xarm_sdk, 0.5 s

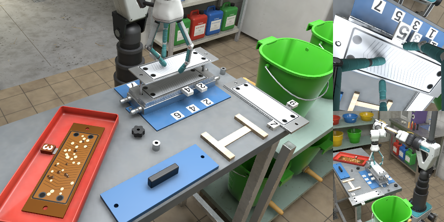R 462 -245 122, 1 10 -99, 24 96 10, 59, tips 0 -13 193, 46 11 199, -46 11 199. Base. Camera 987 -841 587, -51 58 -63, 72 69 7
arm.set_servo_cartesian([462.2, -245.1, 121.8, 174.3, -0.7, 165.9])
arm.set_gripper_position(286)
arm.move_thumb(0.0, -13.3, 193.3)
arm.move_index(45.7, 11.3, 199.1)
arm.move_middle(-45.8, 11.0, 199.0)
base.move(0.0, 0.0, 0.0)

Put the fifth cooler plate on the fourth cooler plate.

arm.set_servo_cartesian([462.1, -245.1, 78.0, 174.2, -0.7, 165.9])
arm.set_gripper_position(213)
arm.move_thumb(0.0, -13.3, 193.2)
arm.move_index(7.6, 4.4, 191.4)
arm.move_middle(-7.2, 4.3, 191.6)
base.move(0.1, 0.0, 0.0)
